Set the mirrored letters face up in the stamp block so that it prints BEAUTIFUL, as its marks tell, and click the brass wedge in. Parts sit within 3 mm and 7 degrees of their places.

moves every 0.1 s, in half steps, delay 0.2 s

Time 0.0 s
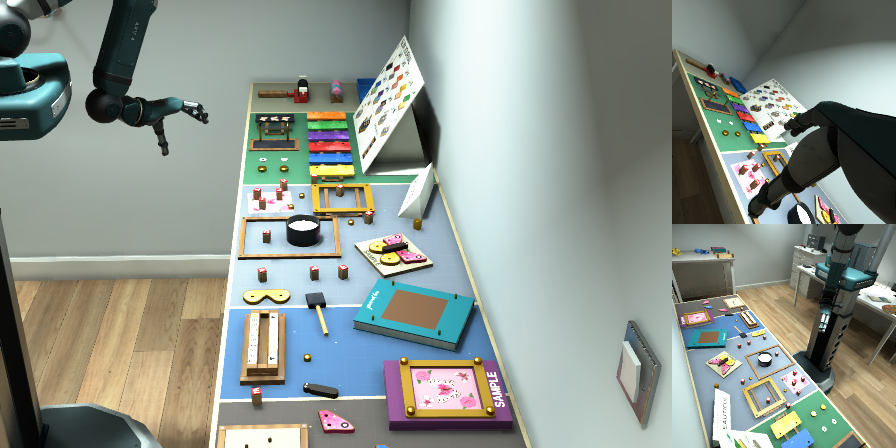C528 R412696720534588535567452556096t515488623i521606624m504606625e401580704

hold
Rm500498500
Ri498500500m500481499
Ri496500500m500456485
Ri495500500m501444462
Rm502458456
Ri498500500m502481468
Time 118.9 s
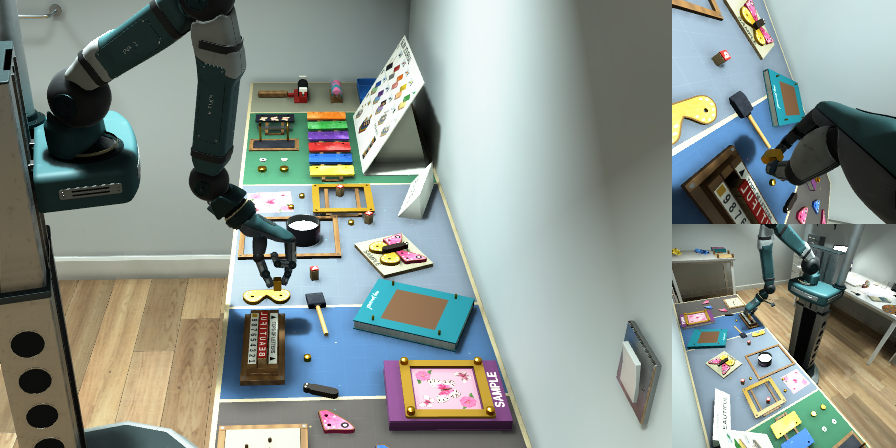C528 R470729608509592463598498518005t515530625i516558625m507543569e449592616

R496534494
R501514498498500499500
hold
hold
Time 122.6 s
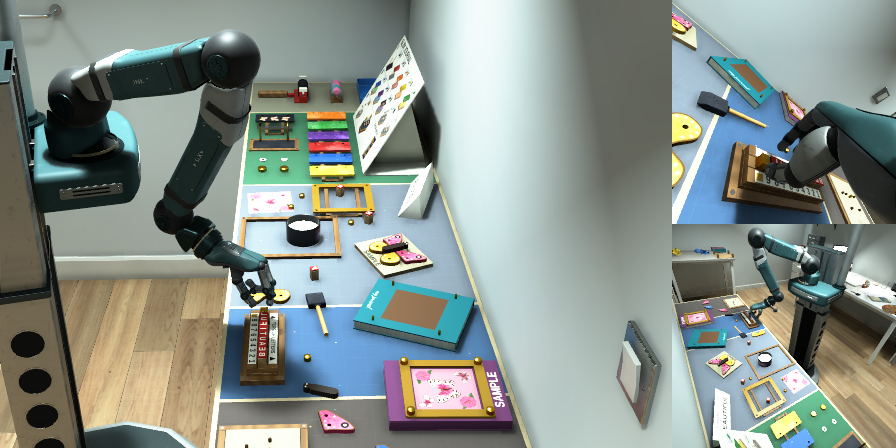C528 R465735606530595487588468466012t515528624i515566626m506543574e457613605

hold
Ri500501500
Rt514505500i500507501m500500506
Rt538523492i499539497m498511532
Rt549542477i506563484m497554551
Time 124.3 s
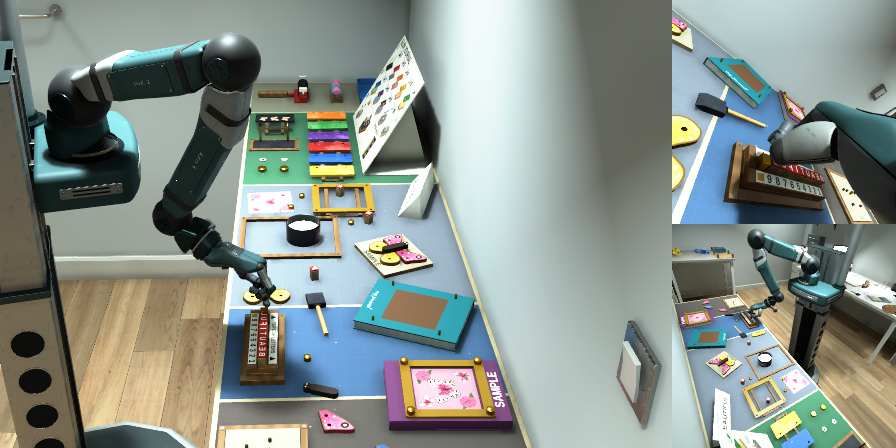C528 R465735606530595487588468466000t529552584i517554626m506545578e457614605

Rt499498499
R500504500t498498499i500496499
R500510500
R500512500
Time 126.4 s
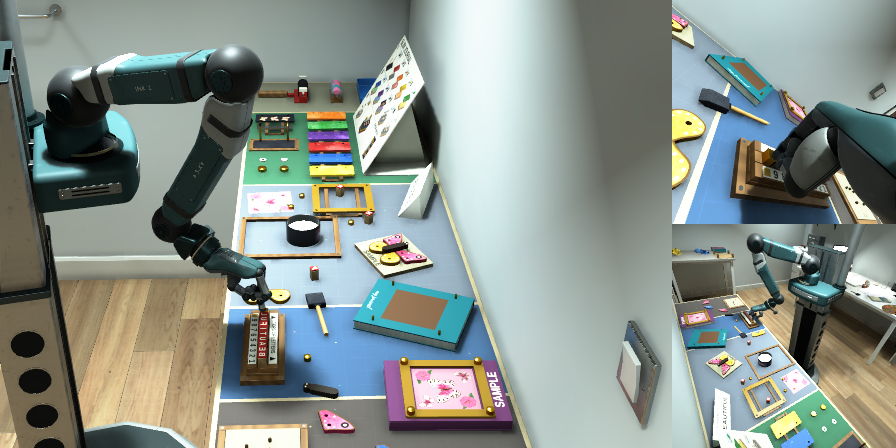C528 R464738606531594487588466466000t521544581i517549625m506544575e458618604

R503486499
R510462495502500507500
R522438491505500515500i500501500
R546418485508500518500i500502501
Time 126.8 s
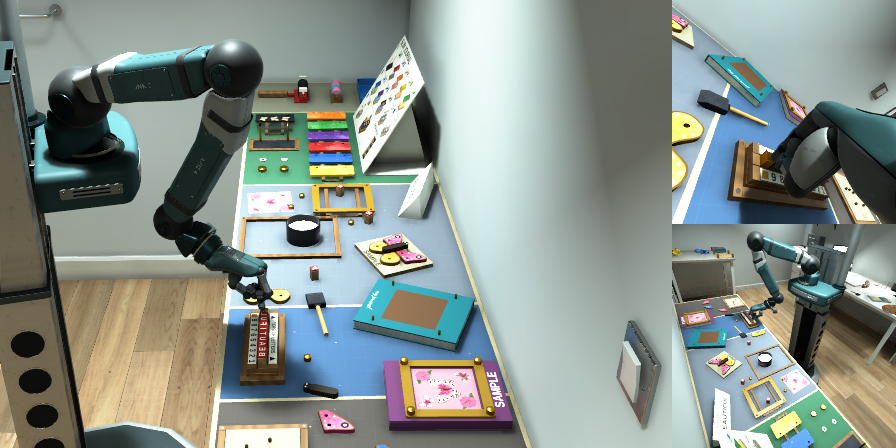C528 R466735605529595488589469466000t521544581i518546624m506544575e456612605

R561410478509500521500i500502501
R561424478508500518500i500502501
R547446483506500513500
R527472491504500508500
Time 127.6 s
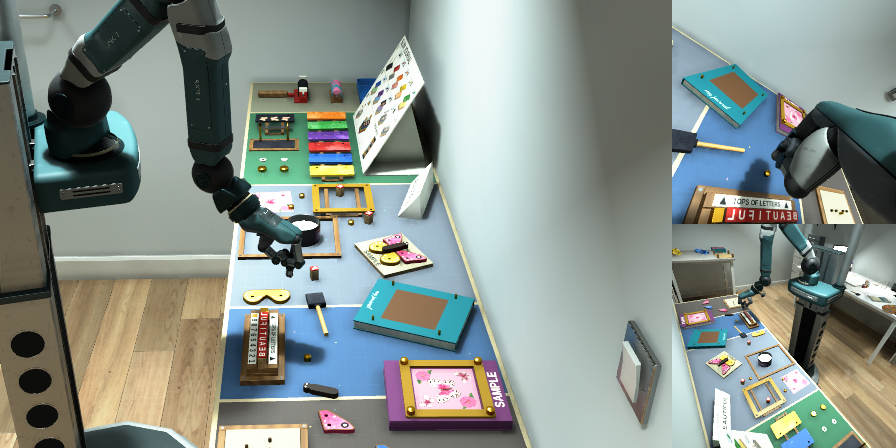C528 R479715601513599495592486464000t521544581i518547624m506544575e436579613

hold
R499502502
hold
R500502500
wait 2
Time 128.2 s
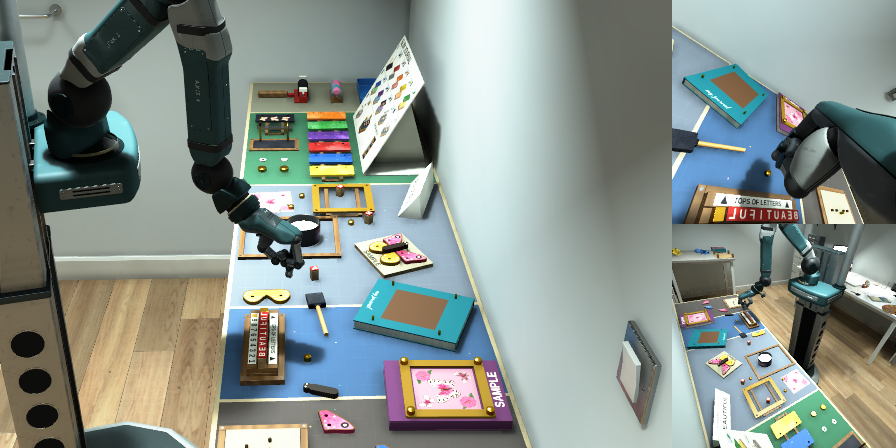C528 R479715601513599495592486464000t521544581i518547624m506544575e437579613

Ri499501500
Rt500501508i498509503
Rt498492529i497528505
Rt496468542i497543503
Rt495449534i499549498
Rt496454516i500536495
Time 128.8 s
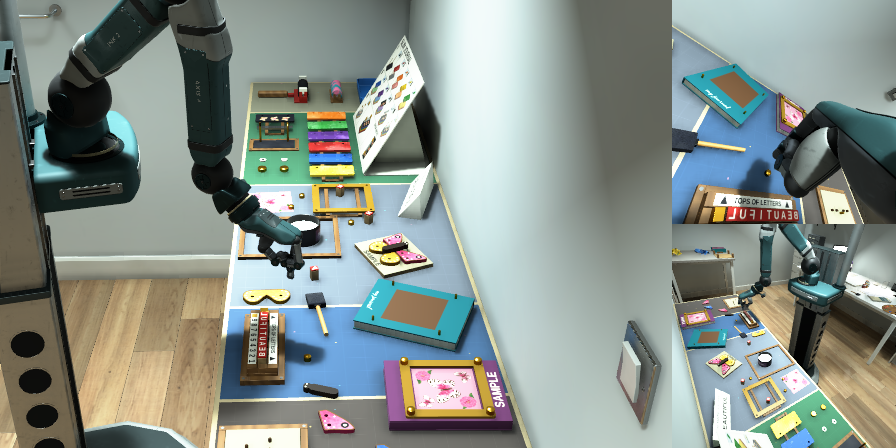C528 R479715601513599495592486464000t520542599i515563628m506544575e437579613

Rt498471500
Rt499488497
hold
hold
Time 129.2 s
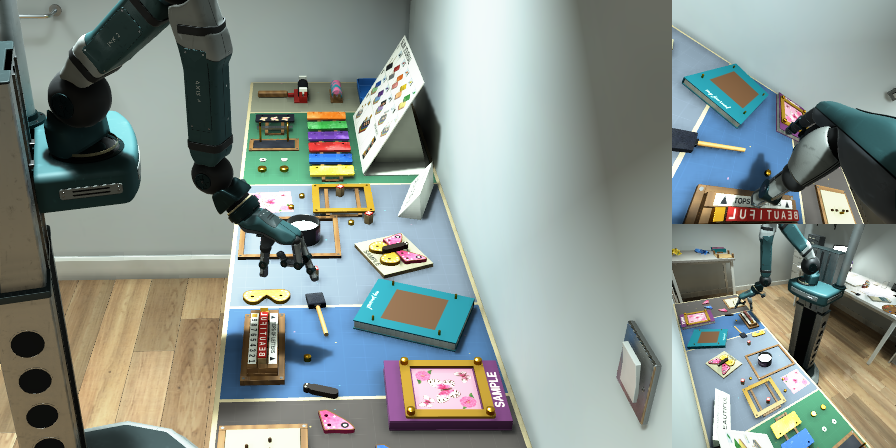C528 R479715601513599495592486464068t515492624i515605624m506544575e437579613

hold
hold
hold
hold
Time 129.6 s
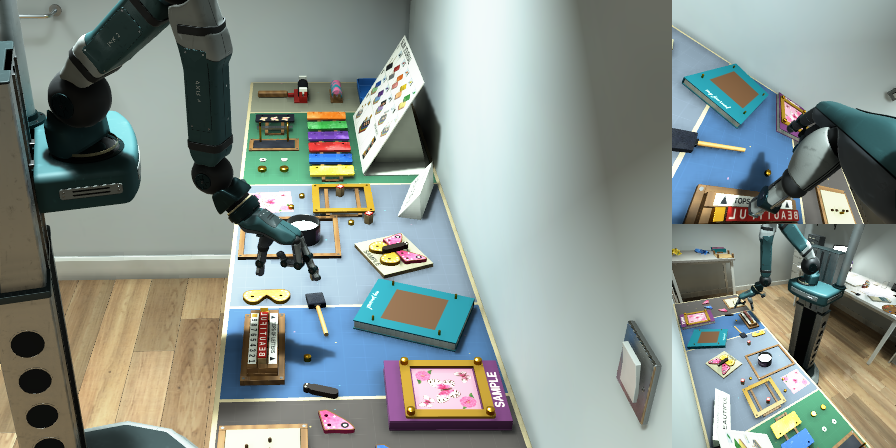C528 R479715601513599495592486464072t515488623i515606624m506544575e437579613

hold
hold
hold
hold
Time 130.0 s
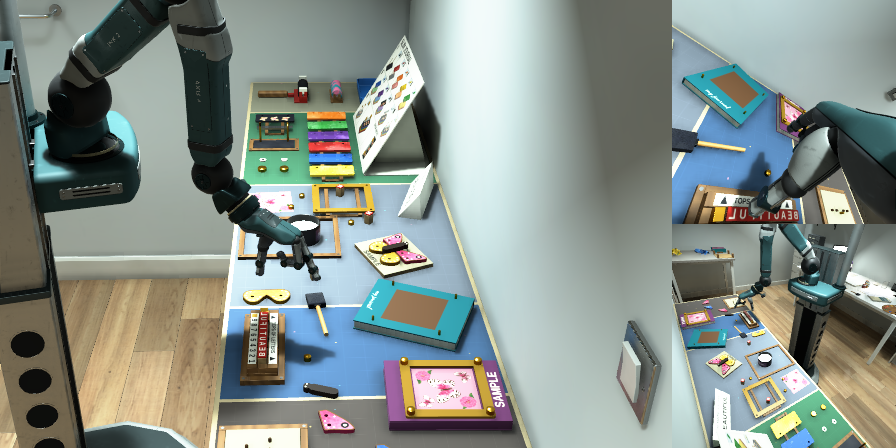C528 R479715601513599495592486464072t515488623i515606624m506544575e437579613

hold
hold
hold
hold
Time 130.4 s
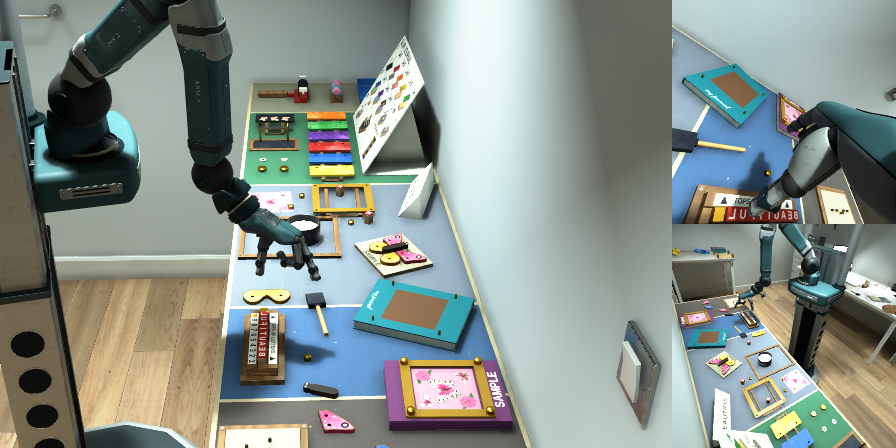C528 R479715601513599495592486464072t515488623i515606624m506544575e437579613

done
